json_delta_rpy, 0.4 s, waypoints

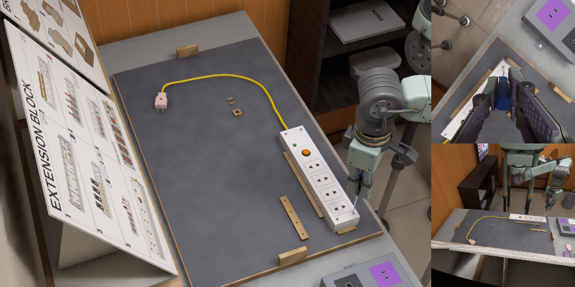R 518 251 156, -3 2 -100, 73 68 -1, 13. Base. Camera 972 861 1124, -17 -63 -76, -96 28 -2

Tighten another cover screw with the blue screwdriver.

{"arm": {"position": {"x": -1.8, "y": -1.7, "z": -1.7}, "rotation": {"roll": 0.0, "pitch": 0.0, "yaw": -10.9}, "grip": 0.04}}
